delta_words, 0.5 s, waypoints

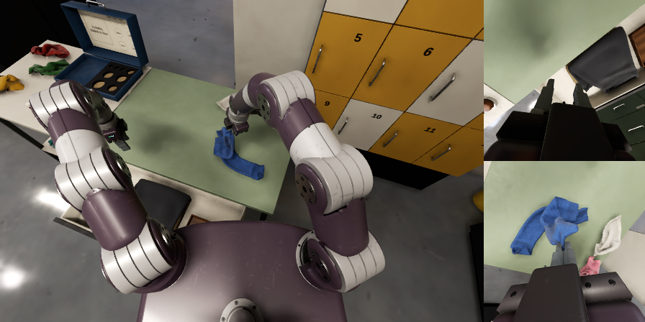R -28 694 542, -13 95 28, -40 -31 86, 4. L -462 710 490, 0 100 1, 34 1 -94, 40. Base. Head 0 60. Camera 1025, 0 87 50, 100 0 0

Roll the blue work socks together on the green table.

R right 5 down 3 near 2 ccw 2 tipright 1 close 4 L right 0 B500500500
